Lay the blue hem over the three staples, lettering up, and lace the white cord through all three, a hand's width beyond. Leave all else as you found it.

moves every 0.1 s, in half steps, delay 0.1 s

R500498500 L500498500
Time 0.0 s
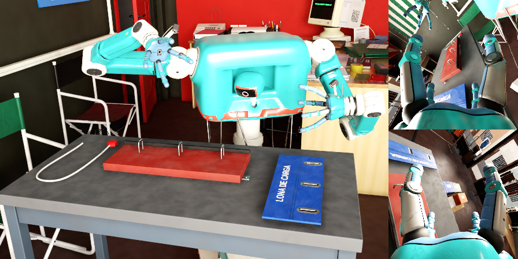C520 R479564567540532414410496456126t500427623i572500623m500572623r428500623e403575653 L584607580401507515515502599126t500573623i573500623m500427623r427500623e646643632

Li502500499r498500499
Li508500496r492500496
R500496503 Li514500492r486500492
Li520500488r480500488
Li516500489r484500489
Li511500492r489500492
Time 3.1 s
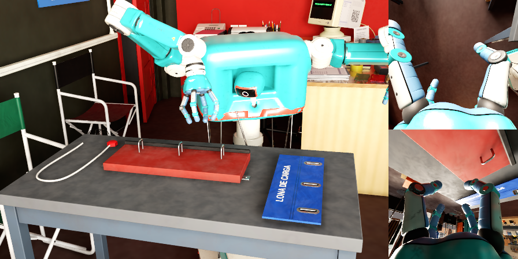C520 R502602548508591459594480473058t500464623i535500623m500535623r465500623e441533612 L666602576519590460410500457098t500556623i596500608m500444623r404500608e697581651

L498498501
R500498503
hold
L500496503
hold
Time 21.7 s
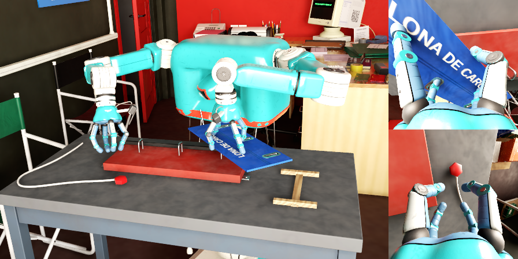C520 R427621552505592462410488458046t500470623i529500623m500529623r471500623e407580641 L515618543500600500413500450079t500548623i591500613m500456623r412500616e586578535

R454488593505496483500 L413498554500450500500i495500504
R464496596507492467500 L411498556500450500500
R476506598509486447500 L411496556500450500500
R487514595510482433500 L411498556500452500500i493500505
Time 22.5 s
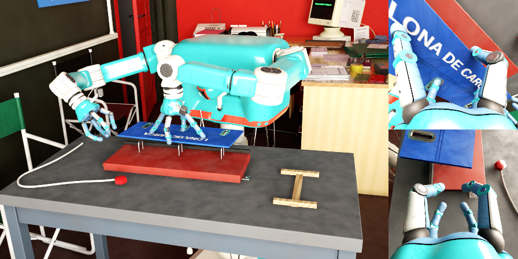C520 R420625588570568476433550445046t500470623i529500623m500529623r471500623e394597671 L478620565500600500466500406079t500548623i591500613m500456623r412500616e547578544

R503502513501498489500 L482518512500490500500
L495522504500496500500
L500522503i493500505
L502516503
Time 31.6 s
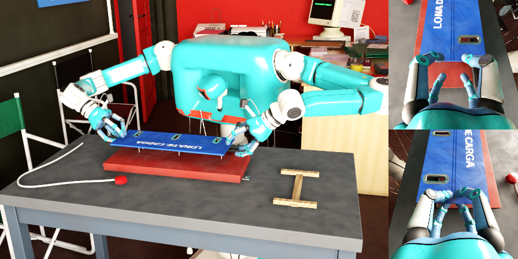C520 R433629586574563476435555446012t500489620i513500621m500515622r485500622e395601671 L525626555427564525480446581046t500530623i530500623m500470623r470500623e634595555

Rt499503499i487506493m497475482r525505482 L479498509t500493498i490500497m500510497r509500497
Rt499503499i487506493m497475482r525505482 L491496505t500501501i501500501m500499501r499500501
Rt499503499i487506493m497475482r525505482 Lt500501501m500498501r498500501
Rt499503499i487506494m497475482r525505482 Lt500501502i502500502m500498502r498500502
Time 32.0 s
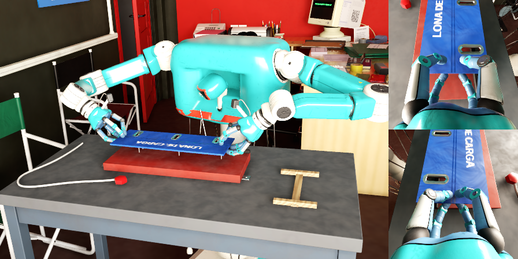C520 R433629586574563476435555446012t500489620i513500621m500514622r485500622e395601671 L521626557427564525479446581036t500526622i524500622m500476622r475500622e632597553

Rt499503499i487506494m496475482r525505482 Lt500491501i492500501m500508501r508500501
Rt499503499i487506494m496475482r525505482 Lt500488500i489500500m500512500r511500500
Rt499503499i487506494m496475482r525505482 Lt500486500i488500500m500513500r512500500
Rt499503499i487507494m496475482r525505482 Lt500498498i497500498m500504498r503500498
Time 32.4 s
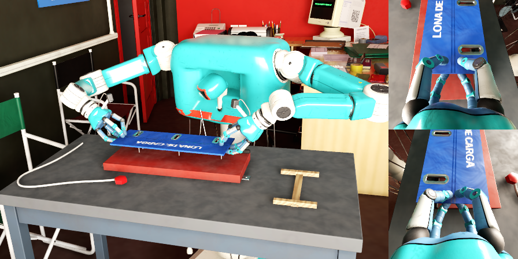C520 R432629586574563476435555446012t500489620i513500621m500514622r485500622e395601671 L521627557427564525479446581022t500516624i518500623m500481624r480500624e632597553

Ri487507494m496475482r525505482 Lt500496496i492500495m500510494r509500494
Ri487507494m496475482r525505482 Lt500492493i486500490m500517488r517500489
Ri487507494m496475482r525505482 Lt500488493i482500489m500520487r520500488
Ri487507494m496475482r525505482 Lt500491495i483500490
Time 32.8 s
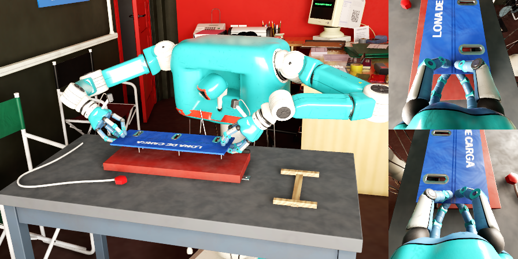C520 R433629586574563476436555446012t500489620i513500621m500515622r485500622e396601671 L521626557427564525480445581012t500511619i514500620m500485621r484500621e632597553

Ri487507494m496475482r525505482 Lt500495497i487500493m500515491r515500492
Ri487507494m496475482r525505482 Lm500516491
Ri487507494m496475481r525505482 Lt500495497m500517489r517500490
Ri488507494m496475481r525505482 Lt500495497i487500493m500519488r518500489
Ri488507494m496475481r525505482 Lr519500489
Ri488507494m496475481r525505482 Li488500494
Ri488507494m496475481r525505482
Ri488507494m496475481r525505482
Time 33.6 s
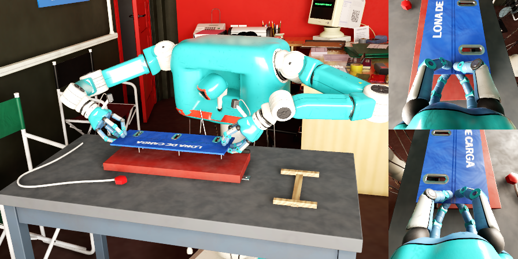C520 R433629586574563476436555446012t500489620i513500621m500515622r485500622e396601671 L521626557427563525480445581011t500510618i512500619m500485621r484500621e632597553

Ri488507494m496475481r525505482 Li488499494
Ri488507494m496475481r525505482 L506498501r519499489
Ri488507494m496475481r525505482
Ri488507494m496475481r525505482
Ri488507494m496475481r525505482 L503496500t500496498i488499494m499520487r519499488
Ri488507494m496475481r525505482
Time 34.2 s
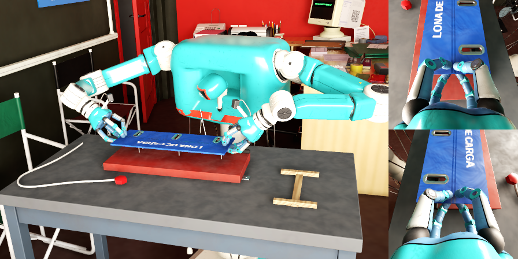C520 R433629586574563476436555446012t500489620i513500621m500515622r485500622e396601671 L521627557427563525480445581011t500510618i512500619m500485621r484500621e632597553

R499494498i488507494m496475481r525505482 L503494498i488499495m499520487r519499488
R503490488i488507494m496475481r525505482 L508490491i488499495m499520487r519499488
R507488474501498504500i488507494m496475481r525505482 L514488479500498497500i489499495m499520487r519499488
R512490457501496504500t499503500i488507494m496475481r525505482 L519492467500496497500i489499495m499520487r519499488
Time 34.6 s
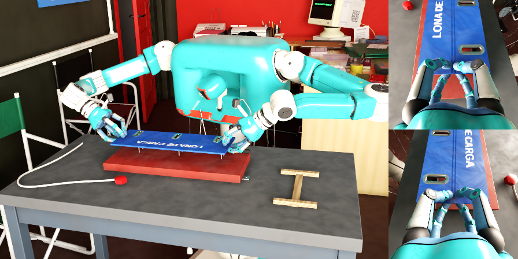C520 R434627583574563476436555446012t500489620i513500621m500515622r485500622e396601667 L522625554426563524480445581011t500510618i512500619m500485621r484500621e633596554

R514498453501496504500i488507494m496475481r525505482 L520496464498496497500i489498495m499520487r519499488
R509506467i488507494m496475481r525505482 L516506475498496497500i489498495m499520487r519498488
R505512483501498504500t499503499i488507494m496475481r525505482 L510514487500498497500i489498495m499520487r519498488
R501520494t499503499i488507494m496475481r525505482 L505520496i489498495m498520487r519498487
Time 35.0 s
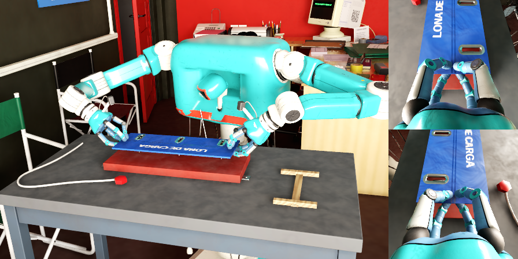C520 R436629575575563478437555445012t500489621i513500621m500514622r485500622e400601659 L525627549426564522477446581011t500510618i512500619m500485622r484500621e635596555

R499524498t499503499i488507494m496475481r525505482 L503524500i489498495m498520486r519498487
R498528501t499503499i488507494m496475481r525505482 L504526502i489498495m498520486r520498487
R500524503t499503499i488507494m496475481r525505482 L504522502i489498495m498520486r520498487
R500512503t499503499i488507494m496475481r525505482 L503512500i489498495m498520486r520498487
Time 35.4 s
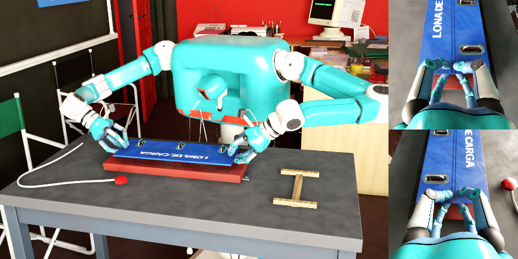C520 R436635575575563479437555445012t500489621i513500621m500514622r485500622e401604658 L525633549426563522477445581011t500510618i512500619m500485621r484500621e635599556

Rt499503499i488507494m496475481r525504482 Li489498495m498520486r520498487
Rt499503499i488507494m496475481r525504482 Li489498496m498520487r520498487
Rt499503499i488507494m496475481r525504482 Li490498496m498520487r520498487
Rt500502500i492503497m498482489r517502490 Lt500498499i493498497m499514492r514498492
R497494502t500501500i498501499m499495498r504501498 L504494502t500499500i498500500m500503499r503500499
R494494502t500499500i501500500m500501500r499500500 L506492501t500501500i501500500m500499500r499500500
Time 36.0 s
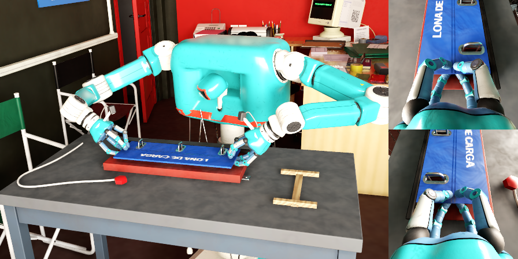C520 R436635575574563479437555445012t500489621i513500621m500515622r485500622e401604658 L525634548426564522477445581012t500510618i512500619m500485622r484500621e635599556

R491492505t500497500i503500500m500502500r498500500 L512492498t500502500i502500500m500498500r498500500
R485490507t500496500i504500500m500503499r497500499 L515490496t500502500m500499499
R481490508t500496500i504500500m500503499r497500499 L519490495
R478490507498500501500i502500500 L522492495t500502500m500499499
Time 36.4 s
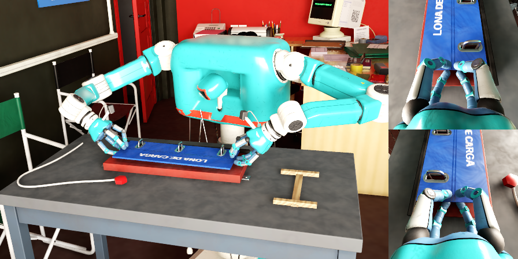C520 R433635576573564479436554445019t500486621i516500621m500518623r482500622e400603659 L527632548427564522477446581016t500511618i514500619m500483622r482500622e637597557

R475488510t500497501i501500501m500501500 L529490495t500505503i503500502m500498501r498500501
R473486514500498503500t500496502i502500502m500502501r498500501 L530486496t500512503i510500503m500492501r492500501
R476476522497494512500t500495502i503500502 L525474508500498503500t500520503i519500503m500483501r483500501
R481464533495488522500i503500501r498500501 L520460522501496507500t500519502i519500502m500483501r483500501
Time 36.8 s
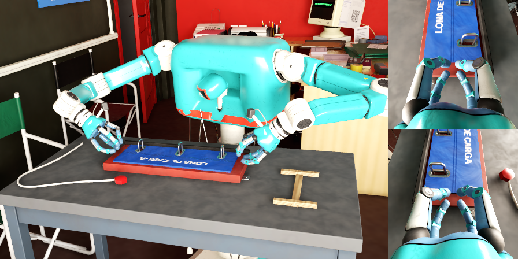C520 R427633578572566479436553444024t500482622i518500622m500520623r480500622e399600661 L533630547427564522477446581027t500519621i519500621m500479622r478500622e641592560

R479448550493478533500t500497501 L525442534503494510500t500513502
R474442557493474539500m500501500 L528434539504494512500t500507501i508500501
R478450549495478535500i501500500e487468516 L525442534503496510500e534440539
R483466534499484524500e490460516 L516460526501496507500e519460531
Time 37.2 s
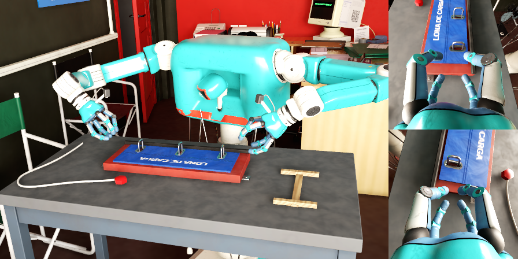C520 R422622588557581485435533432029t500479623i521500623m500521623r479500623e394591667 L538618554421558520477442579058t500536623i535500623m500464623r464500623e649579568

R493484516502492512500 L507480512501498504500e510484515
Le504500505
R503498500500498500500
R500498500
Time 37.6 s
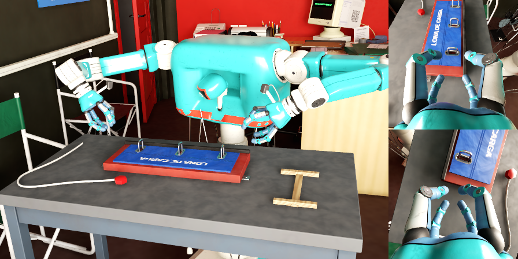C520 R420619591551585488436529428029t500479623i521500623m500521623r479500623e393587668 L539615556419556519478442578060t500537623i536500623m500464623r464500623e650577570

hold
Rt500499500i502500501m500501500r498500501
Rt500490503i514500504m500510503r488500503
Rt500472505i537500504m500528505r467500504
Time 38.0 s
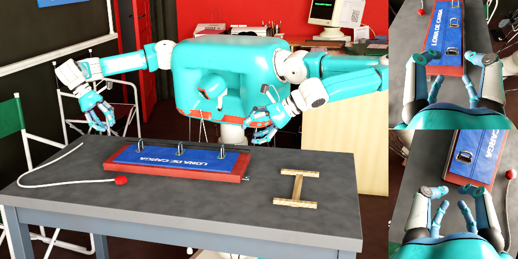C520 R420619591551585489437528428033t500476624i524500624m500523624r476500624e393587668 L539615556419556519478441578060t500537623i536500623m500464623r464500623e650577570

Rt500461502i556500496m500543502r443500495
Rt500462498i561500483m500542497r441500487
Rt500473495i542500482r460500486
Rt500485496r481500490
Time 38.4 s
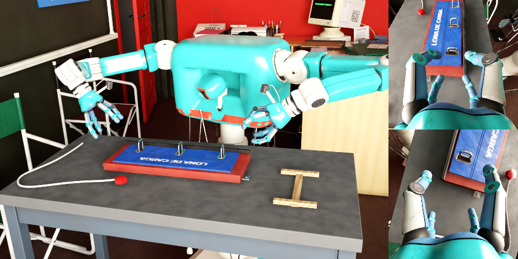C520 R420619591551585489437528428120t500433625i586500616m500567625r416500618e393587668 L539615556419556519478441578060t500537623i536500623m500464623r464500623e650577570

Rt500494498i510500492r491500493
Rt500498499r491500493
Rt500503500m500498500
R494498502495492504500t500513500m500489500 L495494504
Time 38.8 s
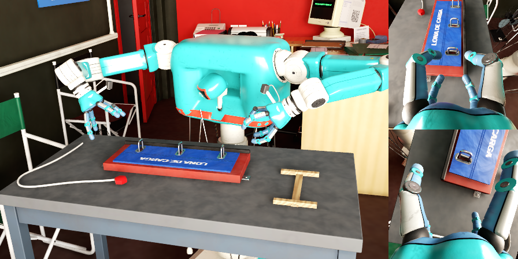C520 R420619591551585489437528428126t500428623i595500609m500572623r405500610e393587668 L539615556419556519478441578060t500537623i536500623m500464623r464500623e650577570

R485498504489482509500m500488500 L491490505501500502500
R474498506483468514500t500511499m500489499 L485484507501498504500
R465500507478454520500t500507499m500490499 L478480510501498507500
R458500508476446524500t500505500m500489500 L470474514502498509500
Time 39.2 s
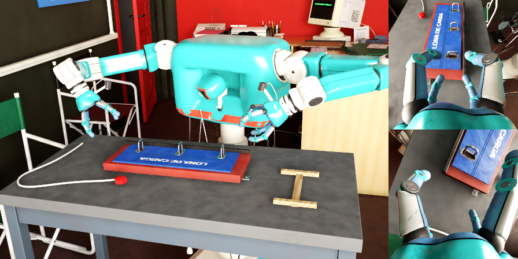C520 R415620592545589489453514413101t500443623i596500609m500557623r404500608e393586669 L536612557418553519479440578060t500537623i536500623m500464623r464500623e649577568

R453500509477440526500t500505500m500488500 L464470516502498509500
R453500509477438526500t500505500m500488500 L461468516502498509500
R453502509479436525500t500506500m500488500 L458468515502496512500
R455502511482436525500t500508500m500488500 L460468517502496512500
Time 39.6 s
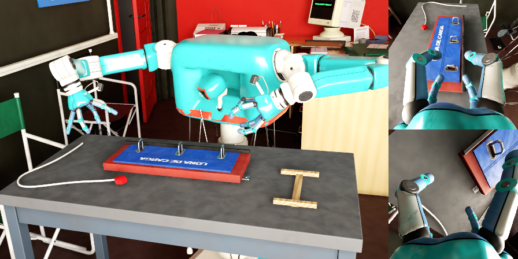C520 R404621594532594492496493400082t500449623i596500609m500544623r404500608e393585669 L527606560414547518482438576060t500537623i536500623m500464623r464500623e645577563

R455500511484434525500t500508500m500488500 L460468517503498510500
R453500509487434526500t500508500m500488500 L466470515502498509500
R453502509489434524500t500509500m500488500 L472476512502498509500
R452506510492432522500t500512500m500488500e498486504 L479482509
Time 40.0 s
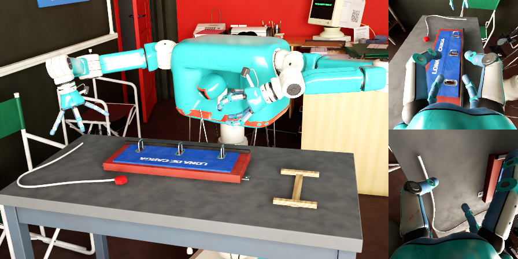C520 R394622596517598495545488412058t500459623i596500609m500530623r404500608e393583669 L520600563410541517485436575060t500537623i536500623m500464623r464500623e640578558

R449514510495432522500t500512500m500488500 L485486507501500504500
R448524508496434521500t500512500m500494500 L491490505
R449534510499438518500t500512500m500494500
R456532509501450514500t500512500
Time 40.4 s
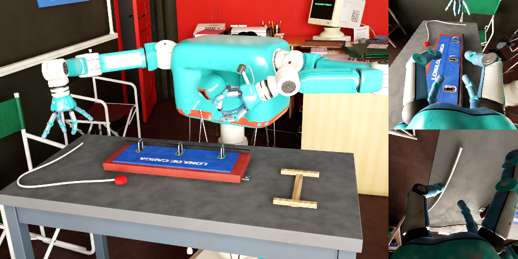C520 R382627598504600498583496444034t500473623i596500609m500521623r404500608e393583670 L517598564410539517486435575060t500537623i536500623m500464623r464500623e638579556

R469526507500464510500t500502499m500493498
R484514505499480506500t500501500m500498500
Rt500503499m500496498
Rt500510497i498500502m500489495r502500502
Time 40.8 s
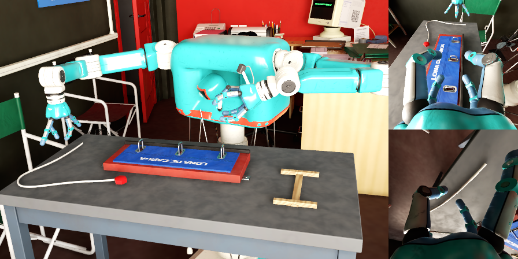C520 R378631600500600499591500459025t500478623i596500609m500516623r404500608e393584670 L517599564410539517486435575060t500537623i536500623m500464623r464500623e638579556

R500496500t500504500i501500500m500501500r500500499
Rt500503499i499500501m500496498r501500500 L501498502
Rt500498502i501500499m500507503r499500499
Rr497500497
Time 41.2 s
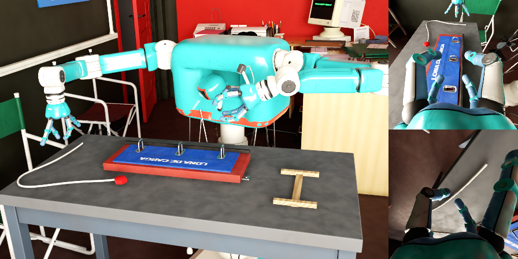C520 R377631600500600499591500459015t500484622i595500609m500513621r407500611e393584670 L517599564410539517486435575060t500537623i536500623m500464623r464500623e638579556

Rr497500497
Rr497500497
Rr497500497
L500498500
hold
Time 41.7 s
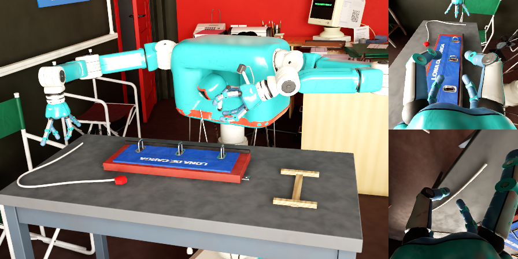C520 R378631599500600499591500459022t500482623i596500608m500517623r407500611e393584670 L517599564410539517486435575060t500537623i536500623m500464623r464500623e638579556

hold
hold
R504508489
R507520474
R513532459 L501498502
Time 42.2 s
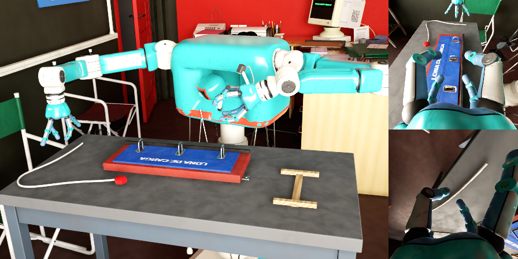C520 R378632598500600499591500459022t500482623i596500608m500517623r407500611e394585667 L517599564410539517486435575060t500537623i536500623m500464623r464500623e638579556

R514536453
R511536463
R505532478
R502528493
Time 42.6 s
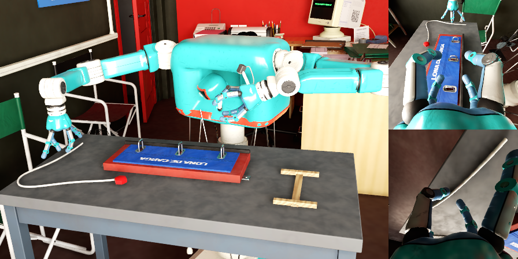C520 R380640589500600500591500459022t500482623i596500608m500517623r406500611e397589659 L517599564410539517486435575060t500537623i536500623m500464623r464500623e638579556

R502522499500500500500
R502514499
hold
Rt500499501
